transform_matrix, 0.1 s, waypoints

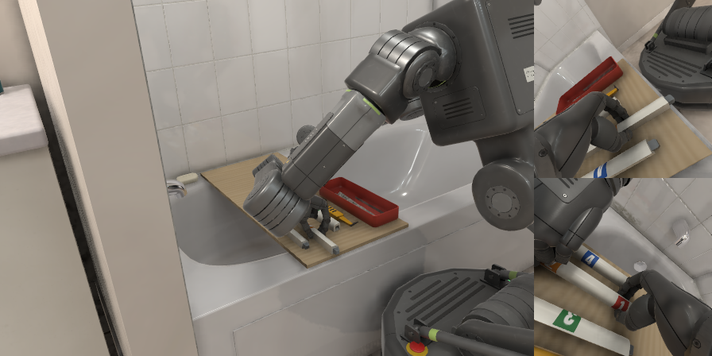R 582 173 29, -1 0 -100, 15 99 0, 20, tips 13 30 124, 24 65 125, 5 65 125, -10 43 56, -22 42 51. L 414 199 28, -7 1 -100, 16 99 0, 16, tips 16 -32 124, 23 -63 126, 6 -63 125, -10 -43 56, -22 -42 51. Base. Camera -392 860 660, 77 -50 -41, -57 -82 -8
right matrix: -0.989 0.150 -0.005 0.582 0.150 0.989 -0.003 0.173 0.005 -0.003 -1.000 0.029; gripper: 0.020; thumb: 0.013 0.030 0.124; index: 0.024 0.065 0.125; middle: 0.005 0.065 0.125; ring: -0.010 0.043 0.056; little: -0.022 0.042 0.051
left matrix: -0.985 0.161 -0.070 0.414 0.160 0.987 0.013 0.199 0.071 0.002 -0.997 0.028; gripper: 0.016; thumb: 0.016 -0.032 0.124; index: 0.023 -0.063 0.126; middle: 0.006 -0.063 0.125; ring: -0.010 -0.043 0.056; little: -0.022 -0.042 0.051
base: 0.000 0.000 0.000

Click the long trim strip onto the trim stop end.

right matrix: -0.989 0.148 -0.002 0.582 0.148 0.989 -0.004 0.173 0.002 -0.004 -1.000 0.032; thumb: 0.013 0.031 0.124; index: 0.024 0.066 0.125; middle: 0.005 0.067 0.125; ring: -0.010 0.042 0.056; little: -0.021 0.041 0.052
left matrix: -0.985 0.160 -0.059 0.414 0.160 0.987 0.014 0.198 0.060 0.004 -0.998 0.028; gripper: 0.000; thumb: 0.021 -0.056 0.114; index: 0.022 -0.049 0.121; middle: 0.005 -0.051 0.120; little: -0.022 -0.041 0.051
